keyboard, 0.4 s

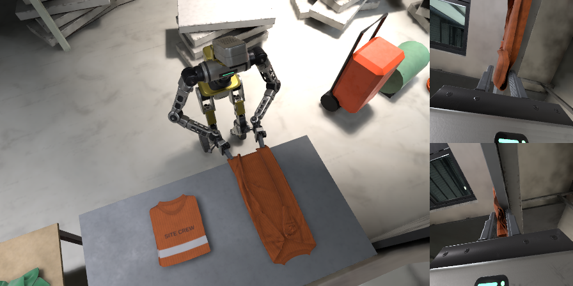R 45 1630 716, 53 -5 -85, 3 100 -4, 21. L 248 1631 793, 15 -5 -99, 1 100 -5, 35. Base. Camera 2430, -3 89 45, 100 4 0

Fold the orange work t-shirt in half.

R> r1 w1 q1 x21 L> r1 w1 x35
